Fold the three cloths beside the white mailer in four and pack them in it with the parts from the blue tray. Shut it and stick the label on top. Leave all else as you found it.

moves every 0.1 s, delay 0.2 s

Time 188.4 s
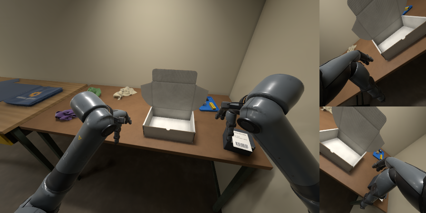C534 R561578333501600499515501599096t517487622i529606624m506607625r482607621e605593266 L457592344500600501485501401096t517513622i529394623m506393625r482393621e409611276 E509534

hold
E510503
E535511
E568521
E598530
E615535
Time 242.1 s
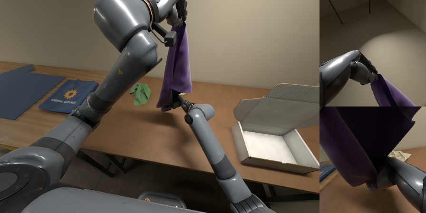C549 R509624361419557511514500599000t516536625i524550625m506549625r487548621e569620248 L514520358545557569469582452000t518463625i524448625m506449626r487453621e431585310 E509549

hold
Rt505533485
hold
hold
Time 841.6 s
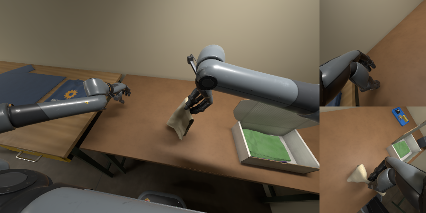C549 R534597333448585493584553512000t514534624i524550625m506552626r487548621e610550281 L446620376506598516466517407040t517481624i526425625m506425625r485425621e380554278 E509549

R520519486499511501500
R523523485500509501500
R524525488500508501500
R525524491500507500500e512508477
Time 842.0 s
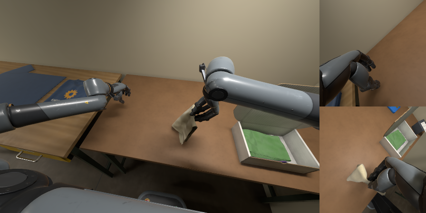C549 R541604328446584500584554499000t514534624i524550625m506552626r487548621e617552272 L446620376506598516466517407040t517481624i526425625m506425625r485425621e380554278 E509549

R525524494500505499500
R524524496500504498500
R524524497500503497500
R525523496500503497500
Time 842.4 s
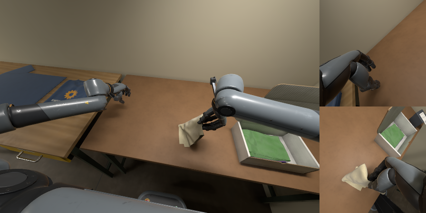C549 R553617325448585505585553492000t514534624i524550625m506552626r487548621e621555263 L446620376506598516467517407040t517481624i526425625m506425625r485425621e380554278 E509549

R525521496499503497500
R526519496499502497500
R527518496500501497500
R528517496500501496500
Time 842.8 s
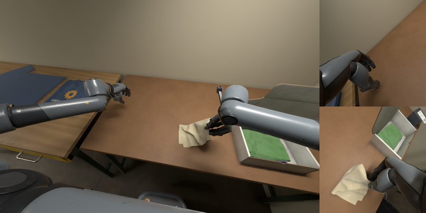C549 R563625323451587506586549488000t514534624i524550625m506552626r487548621e624555257 L446620376506598516466517407040t517481624i526425625m506425625r485425621e380554278 E509549

R529516495500501495500
R529514495499500495500
R524511496
R518507498500500498500
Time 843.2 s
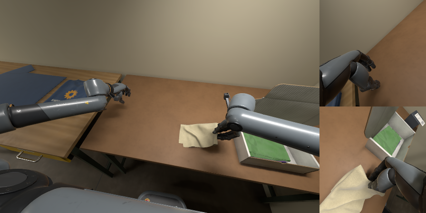C549 R575632321456590506589544487000t514534624i524550625m506552626r487548621e625554251 L446620376506598516466517407040t517481624i526425625m506425625r485425621e380554278 E509549

R510503499
hold
R500500500500500499500
hold
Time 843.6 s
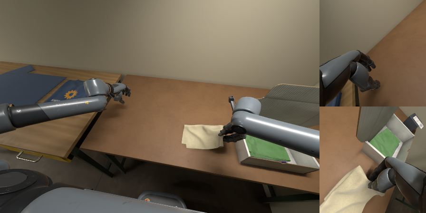C549 R580634321458590506590543487000t514534624i524550625m506552626r487548621e626554249 L446620376506598516466517407040t517481624i526425625m506425625r485425621e380554278 E509549

hold
R502495499501500500500
R505491498502500500500
R510487497504500499500
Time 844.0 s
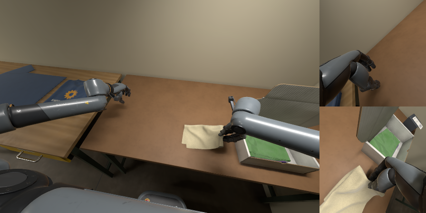C549 R581633321459591506590542488000t514534624i524550625m506552626r487548621e626553249 L446620376506598516466517407040t517481624i526425625m506425625r485425621e380554278 E509549

R512484496504500499500
R515484495504501499500
R515486496504500499500
R517488497504500499500
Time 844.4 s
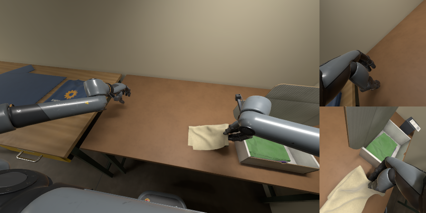C549 R586627320460591512590541490000t514534624i524550625m506552626r487548621e627547243 L446620376506598516466517407040t517481624i526425625m506425625r485425621e380554278 E509549

R518488497503500500500
R519489497503500501500
R520490496503500501500
R521491496503500501500
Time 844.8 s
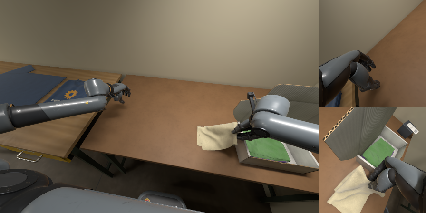C549 R594622318460590517590542492000t514534624i524550625m506552626r487548621e627539235 L446620376506598516466517407040t517481624i526425625m506425625r485425621e380554278 E509549

R521492497
R522495497502500500500
R522497497502500501500
R522499496
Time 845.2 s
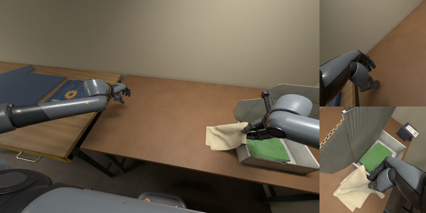C549 R603619317459589520590543494000t514534624i524550625m506552626r487548621e626532229 L446620376506598516466517407040t517481624i526425625m506425625r485425621e380554278 E509549

R522500496501499501500
R522501497
R522501497500500501500
R522502497
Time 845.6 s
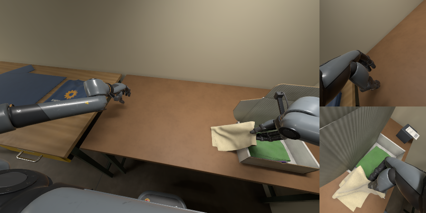C549 R612619316457588520589545495000t514534624i524550625m506552626r487548621e624528225 L446620376506598516466517407040t517481624i526425625m506425625r485425621e380554278 E509549

R522502497500500501500
R521503497
R521504496
R520506497
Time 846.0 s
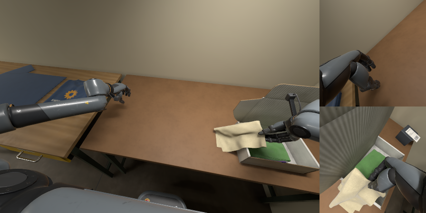C549 R621620315456587520589546495000t514534624i524550625m506552626r487548621e623526224 L446620376506598516466517407040t517481624i526425625m506425625r485425621e380554278 E509549

R520507497
R516508497
R511506498
R505503499
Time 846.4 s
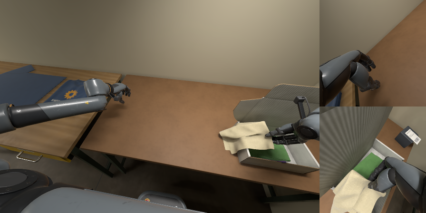C549 R630623313456587520589546495000t514534624i524550625m506552626r487548621e624527224 L446620376506598516466517407040t517481624i526425625m506425625r485425621e380554278 E509549

hold
R500499500
hold
hold
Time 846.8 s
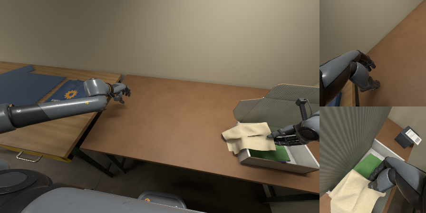C549 R631624313456587520589546495000t514534624i524550625m506552626r487548621e624527224 L446620376506598516466517407040t517481624i526425625m506425625r485425621e380554278 E509549

hold
R500500500
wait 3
R504502499
R509503498
R514506497
R517508497
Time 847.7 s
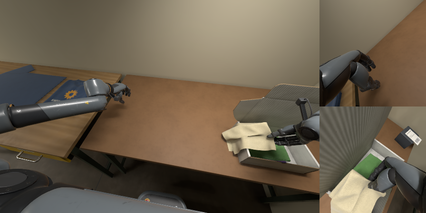C549 R632624313456587520589546495000t514534624i524550625m506552626r487548621e624527224 L446620376506598516466517407040t517481624i526425625m506425625r485425621e380554278 E509549

R518509497500500498500
R518508497500501496500
R517508497499501494500
R517509498498501492500
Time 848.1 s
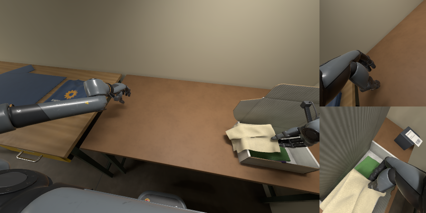C549 R640628312458588520590544494000t514534624i524550625m506552626r487548621e624529225 L446620376506598516466517407040t517481624i526425625m506425625r485425621e380554278 E509549

R517510498498502491500
R515511498498502491500
R515511498498501490500
R514512497497502488500
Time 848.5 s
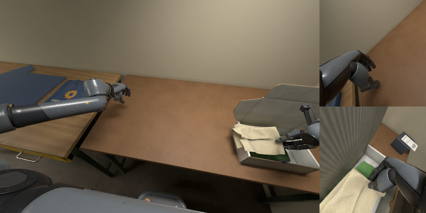C549 R647632311468593518594534492000t514534624i524550625m506552626r487548621e626532226 L446620376506598516466517407040t517481624i526425625m506425625r485425621e380554278 E509549

R513513497496502487500
R513513499496502487500
R510511499497502489500
R507508499498501491500
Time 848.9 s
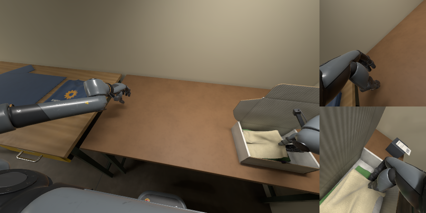C549 R653637310485598514598517488000t514534624i524550625m506552626r487548621e627539229 L446620376506598516466517407040t517481624i526425625m506425625r485425621e380554278 E509549

R504504499
hold
hold
hold
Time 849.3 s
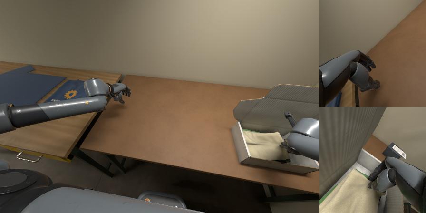C549 R656640309495599512599506487000t514534624i524550625m506552626r487548621e628542230 L446620376506598516466517407040t517481624i526425625m506425625r485425621e380554278 E509549

hold
R501502500499501499500e500500504
R503505500498501497500
R503506500498500497500
R503506499498500497500
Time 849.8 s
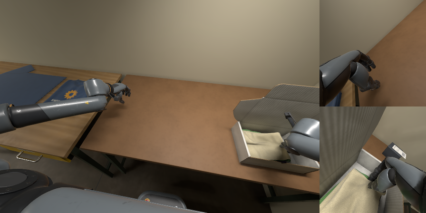C549 R657641310497599511599504486000t514534624i524550625m506552626r487548621e628542232 L446620376506598516466517407040t517481624i526425625m506425625r485425621e380554278 E509549

R502504499
hold
hold
hold
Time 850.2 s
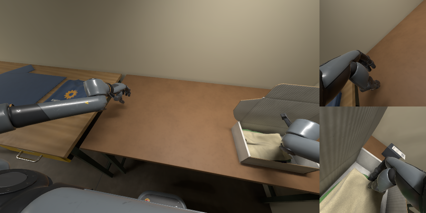C549 R658643309500600509599501486000t514534624i524550625m506552626r487548621e628544233 L446620376506598516466517407040t517481624i526425625m506425625r485425621e380554278 E509549

hold
Rt504517494i499492496m500495496r500502501
Rt503507497i500503500m500504498r499508501
Rt503495499i501513501m500514500r498519502
Rt502491500i501515500m500511499r499513500
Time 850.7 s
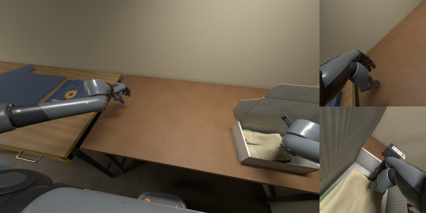C549 R658643309500600509599501486000t514535624i524551625m506553626r487549621e628544233 L446620376506598516466517407040t517481624i526425625m506425625r485425621e380554278 E509549

Rt501489500i501513499m500511499
Rt500494500i501507499m500505499r500504499
Rt500498500m500502500
Rr500503500
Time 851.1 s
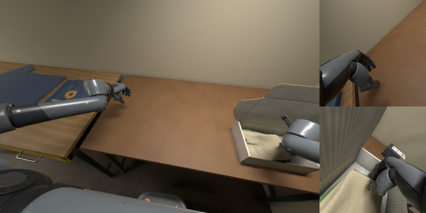C549 R658643309500600509599501486022t517527623i525566624m506566624r486564621e628544233 L446620376506598516466517407040t517481624i526425625m506425625r485425621e380554278 E509549

hold
hold
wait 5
R500493500501500501500
R500485500502500502500
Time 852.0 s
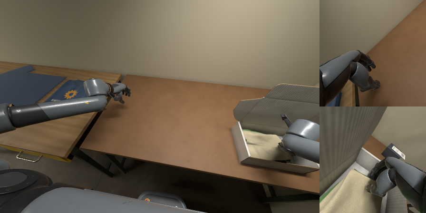C549 R658642309500600509599502486025t517526623i525567624m506567624r486567621e628544233 L446620376506598516466517407040t517481624i526425625m506425625r485425621e380554278 E509549

R498478500503499503500
R495476499503498504500
R489476500502497505500
R482479502501495506500
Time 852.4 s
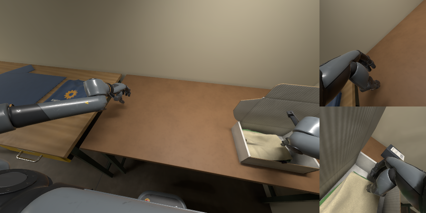C549 R656633309495599513599507488025t517526623i525567624m506567624r486567621e627537229 L446620376506598516466517407040t517481624i526425625m506425625r485425621e380554278 E509549

R475482503501494507500
R471483504502494507500
R472485503501492506500
R473487502500489504500
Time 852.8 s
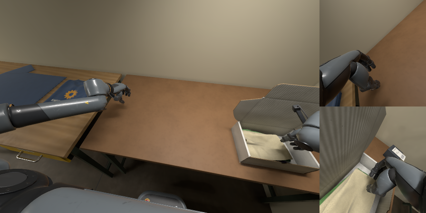C549 R645625310484598514599516497025t517526623i525567624m506567624r486567621e625530225 L446620376506598516466517407040t517481624i526425625m506425625r485425621e380554278 E509549

R473487502500486504500
R473488501500485504500
R473489501501485504500
R473491500501486504500
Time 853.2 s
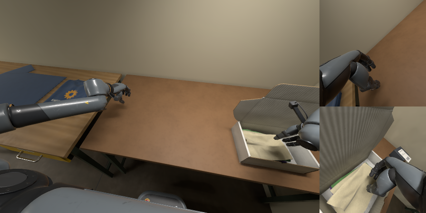C549 R633620311476597510596522517025t517526623i525567624m506567624r486567621e623525222 L446620376506598516466517407040t517481624i526425625m506425625r485425621e380554278 E509549

R477493500500489503500
R483495500500492502500
R492498500500495501500
R498500500
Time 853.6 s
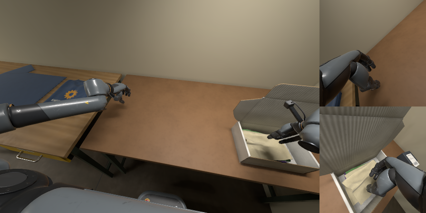C549 R624617311471596507591525532025t517526623i525567624m506567624r486567621e621521220 L446620376506598516466517407040t517481624i526425625m506425625r485425621e380554278 E509549

hold
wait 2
L501499500
L505497499
L509494497e500508499
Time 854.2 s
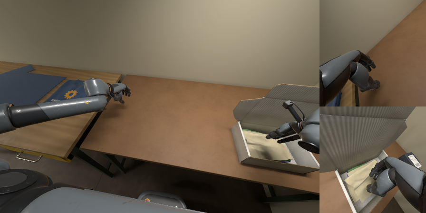C549 R624617311471595507591525532025t517526623i525567624m506567624r486567621e621521219 L446620376506598516467517407040t517481624i526425625m506425625r485425621e380554278 E509549

L512491495e501514499
L514489492499500499500e500517496
L514485491e500518495
L511482489499499500500e500521493
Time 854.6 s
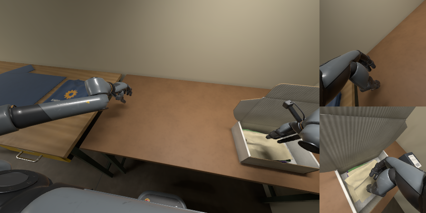C549 R624618311471595507591525532025t517526623i525567624m506567624r486567621e621521219 L451617375506598516467517407040t517481624i526425625m506425625r485425621e380559277 E509549

L506479488499499500500e500523490
L500479486498498500500e500524488
L493478484498497500500e500523485
L487478483498497501500e500522483
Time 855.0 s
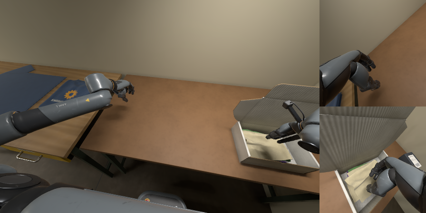C549 R624617311471595507591525532025t517526623i525567624m506567624r486567621e621521219 L454608369507599514469516406040t517481624i526425625m506425625r485425621e380568273 E509549

L482480482497497501500e501521482
L478482482497496502500e501519482
L477485483497496502500e501515483
L478488485497497502500e500511484
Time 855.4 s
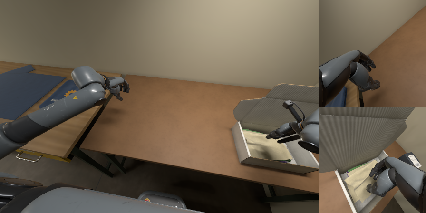C549 R624617311471595507591525532025t517526623i525567624m506567624r486567621e621521219 L448600362506599512473513405040t517481624i526425625m506425625r485425621e380577265 E509549

L481492487498497502500e500508486
L486495490499498502500e501506491
L492497495499499502500e500503496
hold
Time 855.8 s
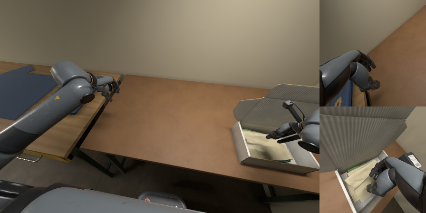C549 R624617311471595507591525532025t517526623i525567624m506567624r486567621e621521219 L439596355503600509477510403040t517481624i526425625m506425625r485425621e380582259 E509549

hold
hold
hold
L500500499 B498500500
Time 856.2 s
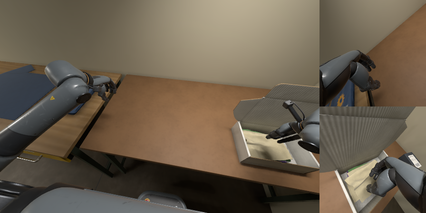C549 R624617311471595507591525532025t517526623i525567624m506567624r486567621e621521219 L438595355502600509477509403040t517481624i526425625m506425625r485425621e380581259 E509549

B490500500
B475500500
B460500500
L499496493 B451500500
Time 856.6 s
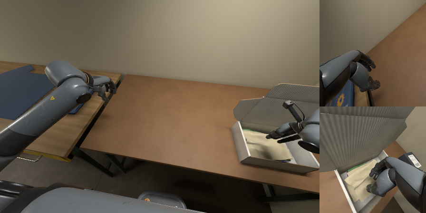C549 R624618310471595506591526532025t517526623i525567624m506567624r486567621e620521217 L438596354502600508477508403040t517481624i526425625m506425625r485425621e380581256 E509549

B449500500
B454500500
B466500500
B483500500
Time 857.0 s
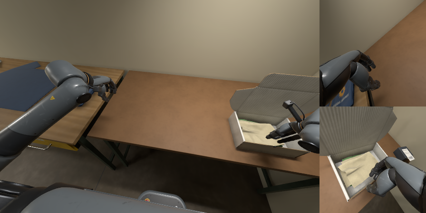C548 R624617312471595507591525532025t517526623i525567624m506567624r486567621e621521221 L438594355502600509477509403040t517481624i526425625m506425625r485425621e381582261 E509549

B495500503
B500500509
B500500518
B499500528
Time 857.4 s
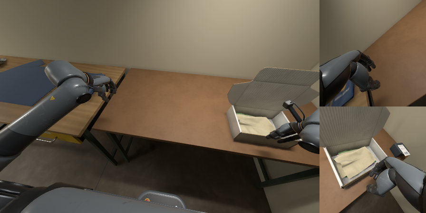C549 R624618311471595507591525532025t517526623i525567624m506567624r486567621e620521219 L438595354502600509477509403040t517481624i526425625m506425625r485425621e380581258 E509549

R498498498 L498499497 B498500537
L498499498 B497500544
R499500502 B497500550
B497500557
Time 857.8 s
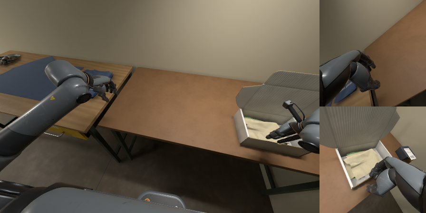C549 R624617311471595507591525532025t517526623i525567624m506567624r486567621e621521222 L438595355502600509477509403040t517481624i526425625m506425625r485425621e379581257 E509549

B497500563
L499500499 B496500568
L498500499500499500500 B495500573
R499499500 B495500577
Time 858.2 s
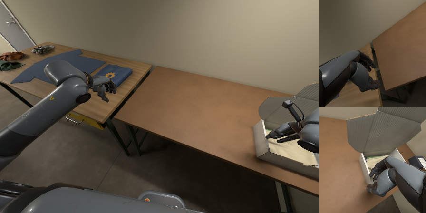C549 R624617311471595507591525532025t517526623i525567624m506567624r486567621e621521222 L438595354502600508477509403040t517481624i526425625m506425625r485425621e379581255 E509549

R499500500 B496500581
B496500584
B495500585
B495500585
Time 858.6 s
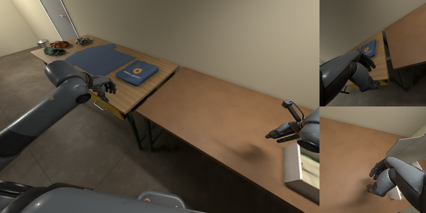C549 R624617312471595507591525532025t517526623i525567624m506567624r486567621e621521224 L437595354502600508478509403040t517481624i526425625m506425625r485425621e379581254 E509549

B495500583
B495500582
B495500580
B495500577
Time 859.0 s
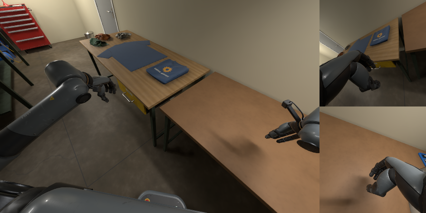C549 R624617311471595507591525532025t517526623i525567624m506567624r486567621e621521223 L437595354502600508478509403040t517481624i526425625m506425625r485425621e379581254 E509549

B496500573
B496500567
B496500561
B497500555
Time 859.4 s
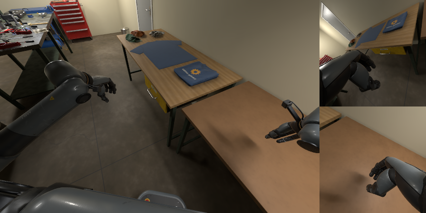C549 R624617311471595507591525532025t517526623i525567624m506567624r486567621e621521223 L437595354502600508478509403040t517481624i526425625m506425625r485425621e379581255 E509549

R501500499 B497500548
L501500500 B497500541
R501500499 L501500500 B498500532
L501499500 B499500524
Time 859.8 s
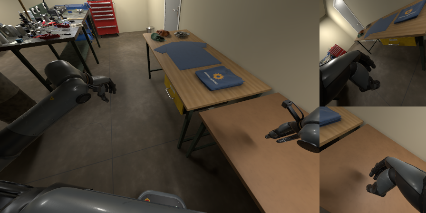C549 R624617311471596507591525532025t517526623i525567624m506567624r486567621e621521220 L437595354502600508478509403040t517481624i526425625m506425625r485425621e380581258 E509549

B499500515
R501500499 L502500501500501500500 B499500507
B495500501
B487500499
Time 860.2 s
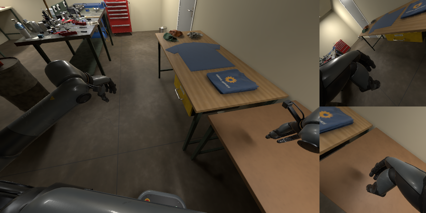C549 R624617311471596507591525532025t517526623i525567624m506567624r486567621e621521219 L438595355502600508478509403040t517481624i526425625m506425625r485425621e380581258 E509549

B475500499
B464500501
B455500502
B447500502
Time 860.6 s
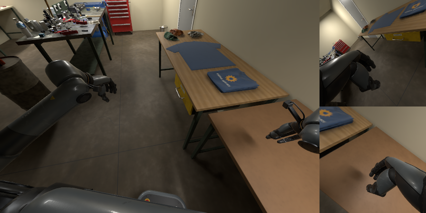C549 R624618310471595506591526532025t517526623i525567624m506567624r486567621e620521218 L438595354502600508477508403040t517481624i526425625m506425625r485425621e380581258 E509549

B440500501
B436500501
B433500501
B433500501
